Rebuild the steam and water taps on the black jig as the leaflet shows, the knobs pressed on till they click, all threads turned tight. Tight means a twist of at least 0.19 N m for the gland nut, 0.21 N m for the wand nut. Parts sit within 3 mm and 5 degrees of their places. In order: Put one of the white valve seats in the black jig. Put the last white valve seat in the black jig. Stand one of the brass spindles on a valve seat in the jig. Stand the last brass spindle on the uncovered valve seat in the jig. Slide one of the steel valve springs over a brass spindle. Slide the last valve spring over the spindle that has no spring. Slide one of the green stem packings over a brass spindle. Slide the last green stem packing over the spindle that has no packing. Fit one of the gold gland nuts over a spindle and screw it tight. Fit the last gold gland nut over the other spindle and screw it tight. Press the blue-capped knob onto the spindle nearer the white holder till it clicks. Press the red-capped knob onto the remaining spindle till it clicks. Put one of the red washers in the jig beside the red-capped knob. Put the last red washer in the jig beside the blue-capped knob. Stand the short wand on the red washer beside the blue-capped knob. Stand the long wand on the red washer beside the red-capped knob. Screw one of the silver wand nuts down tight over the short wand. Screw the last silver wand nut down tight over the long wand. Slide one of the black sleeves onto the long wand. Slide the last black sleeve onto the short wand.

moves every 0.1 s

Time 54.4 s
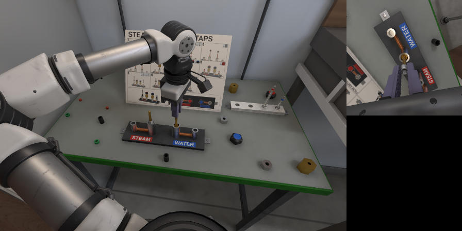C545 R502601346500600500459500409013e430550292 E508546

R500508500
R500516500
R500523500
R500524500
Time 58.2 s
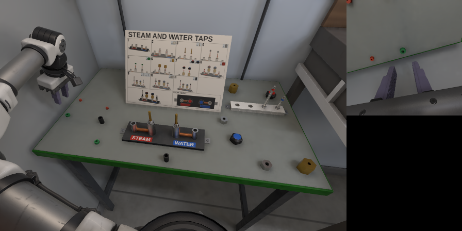C545 R392610374468594506479499402031e420560280 E508546

R476538507
R488535504501500501500
R496526502
R500514500
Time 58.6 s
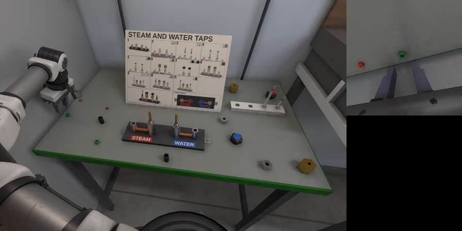C545 R388624375467594507480500402031e419567281 E508546

R501504500
hold
hold
R500507501
R500515501
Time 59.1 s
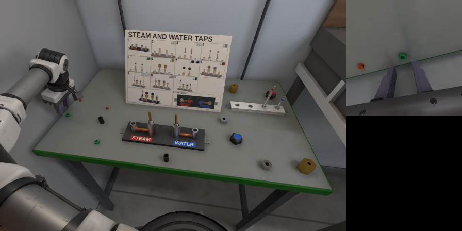C545 R388625375467594507480500402031e419568281 E508546

R500518500
R500516500
R500509500
hold
